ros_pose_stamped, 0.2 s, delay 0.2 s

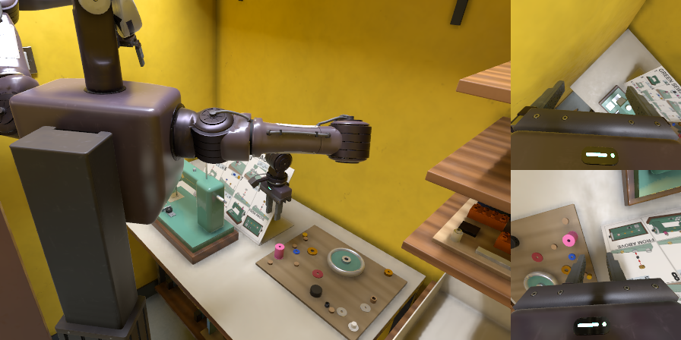R 336 -371 145, 0 0 -100, 76 65 0, 36. L 601 213 554, 39 -1 -92, -1 -100 0, 110. Base. Camera -601 -372 822, 87 7 -48, 11 -99 6
right_pose: {position: {x: 0.3362, y: -0.3715, z: 0.1452}, orientation: {x: -0.417, y: -0.909, z: 0.000, w: 0.001}}
right_gripper: {position: 0.0361}
left_pose: {position: {x: 0.6013, y: 0.2128, z: 0.5536}, orientation: {x: 0.980, y: -0.002, z: 0.198, w: 0.003}}
left_gripper: {position: 0.1100}
base: {forward: 0.0000, left: 0.0000, turn_left: 0.000}

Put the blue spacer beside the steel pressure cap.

right_pose: {position: {x: 0.3201, y: -0.4063, z: 0.1176}, orientation: {x: -0.271, y: -0.963, z: 0.002, w: -0.001}}
left_pose: {position: {x: 0.6011, y: 0.2127, z: 0.5539}, orientation: {x: 0.980, y: -0.002, z: 0.198, w: 0.003}}
base: {forward: -0.0001, left: -0.0001, turn_left: 0.000}
